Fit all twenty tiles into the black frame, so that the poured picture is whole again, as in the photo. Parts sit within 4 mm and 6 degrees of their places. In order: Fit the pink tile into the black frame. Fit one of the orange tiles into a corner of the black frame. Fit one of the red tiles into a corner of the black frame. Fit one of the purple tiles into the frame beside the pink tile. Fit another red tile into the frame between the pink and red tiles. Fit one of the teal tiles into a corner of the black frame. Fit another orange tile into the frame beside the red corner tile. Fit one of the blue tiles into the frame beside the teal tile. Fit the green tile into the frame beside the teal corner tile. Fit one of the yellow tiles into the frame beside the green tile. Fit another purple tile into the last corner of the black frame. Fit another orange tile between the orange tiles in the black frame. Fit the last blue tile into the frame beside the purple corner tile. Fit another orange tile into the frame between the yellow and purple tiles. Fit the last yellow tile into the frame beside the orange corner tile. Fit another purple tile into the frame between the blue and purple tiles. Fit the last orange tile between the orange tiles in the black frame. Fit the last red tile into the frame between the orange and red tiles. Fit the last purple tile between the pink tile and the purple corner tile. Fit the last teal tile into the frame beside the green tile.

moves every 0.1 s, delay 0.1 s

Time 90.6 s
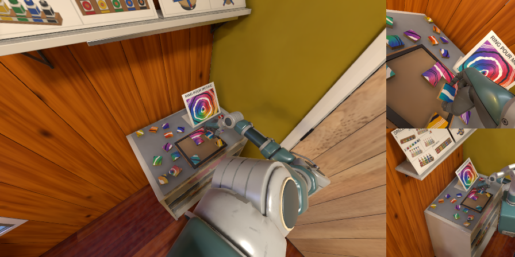C549 R517654374498600502420498560028t515517624i515575626m507545563r490542556l478541551e582601291 E447549

R473500476499467500500
R473500476499467500500
R473500476499467501500
R474500476500467500500
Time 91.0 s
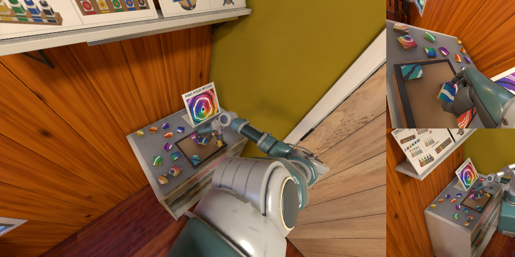C549 R506654364498600501401498517028t515517624i515575626m507545563r490542556l478541551e581598298 E447549

R474500476500467500500
R474501476499467500500
R475504478499468500500
R479506481499470500500
